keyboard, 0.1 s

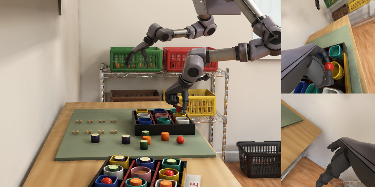R -14 287 2245, 0 100 0, -100 0 -7, 96, tips 15 -12 123, 26 105 124, 5 106 125, -16 106 122, -40 102 103. L 159 395 1603, 0 100 0, 56 0 -83, 12, tips 15 -26 109, 22 -62 110, 5 -45 64, -12 -42 58, -28 -40 53. Base. Camera 478, 0 20 98, 100 0 0

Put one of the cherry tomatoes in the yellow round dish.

L> x12
